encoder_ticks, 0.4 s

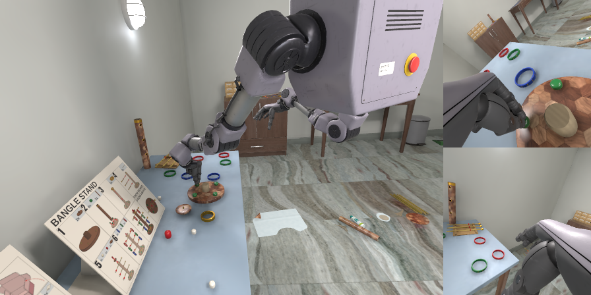R joints 21 3 93 25 -61 4, 643 -201 1014, 24 42 -88, 96 0 26, 96, tips 15 -12 123, 26 105 124, 5 106 125, -16 106 122, -40 102 103. L joints 37 2 39 36 -53 -62, 626 214 803, 3 -1 -100, -71 71 -2, 0, tips 13 -39 125, 20 -46 124, 5 -47 124, -12 -41 60, -27 -39 54. Torso joints 564. Base. Camera -384 574 1380, 83 -42 -36, -47 -88 -7
2283,2077,3106,2334,1356,2093,96,15,-12,123,26,105,124,5,106,125,-16,106,122,-40,102,103,2467,2075,2497,2456,1446,1340,0,13,-39,125,20,-46,124,5,-47,124,-12,-41,60,-27,-39,54,564,0,0,2048

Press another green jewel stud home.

2279,2077,3114,2332,1350,2096,96,15,-12,123,26,105,124,5,106,125,-16,106,122,-40,102,103,2466,2075,2482,2450,1445,1338,0,16,-50,122,20,-44,124,5,-44,124,-12,-41,60,-27,-39,55,562,0,0,2048
